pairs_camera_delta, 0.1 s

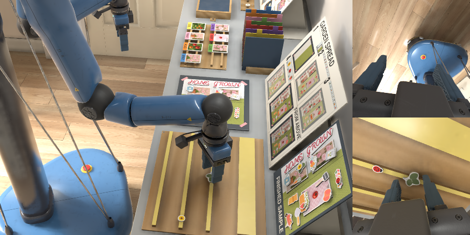R 97 145 1208, 0 74 67, 40 61 -68, 45. L -205 -294 1696, 0 74 67, 23 65 -72, 94. Base. Camera 953, 0 -74 -67

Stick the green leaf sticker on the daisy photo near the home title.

R: position x=+0 y=+7 z=+7 rotation rx=+0.0 ry=+0.1 rz=+0.0 | L: position x=+0 y=+0 z=+0 | base forward=+0 left=+0 turn_left=+0.0
